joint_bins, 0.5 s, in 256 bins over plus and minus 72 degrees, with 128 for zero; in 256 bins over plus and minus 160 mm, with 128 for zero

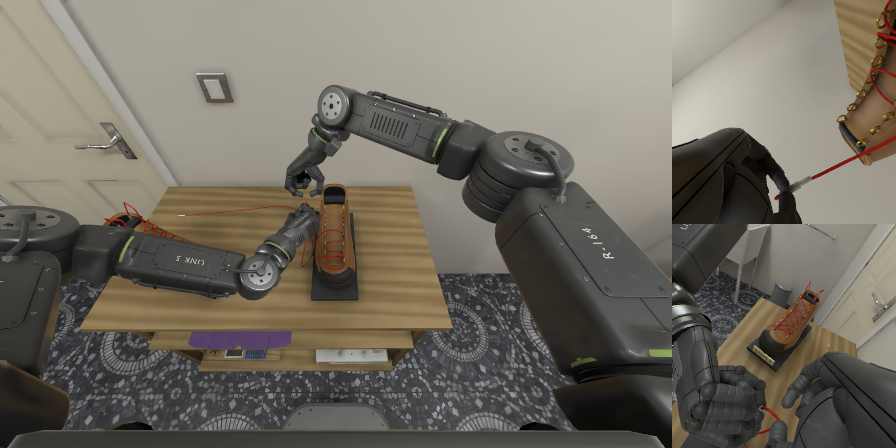R joints 90 8 -90 61 114 -71 -27, 538 66 322, -26 -12 -96, 14 98 -16, 6, tips 15 26 90, 15 53 92, 5 37 63, -8 34 55, -18 32 50. L joints 79 42 -119 123 -39 -65 37, 531 81 286, 97 19 -14, -21 97 -12, 0, tips 14 -31 90, 16 -45 91, 5 -38 54, -8 -35 48, -18 -35 44. Torso joints 849. Base. Head 0 50. Camera 132 2 715, 64 0 -77, 0 -100 0

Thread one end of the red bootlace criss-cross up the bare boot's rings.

133 147 118 162 102 156 167 20 128 128 128 128 128 128 128 128 128 128 128 128 128 128 128 123 129 136 125 135 130 152 0 128 128 128 128 128 128 128 128 128 128 128 128 128 128 128 127 128 128 128 128 128
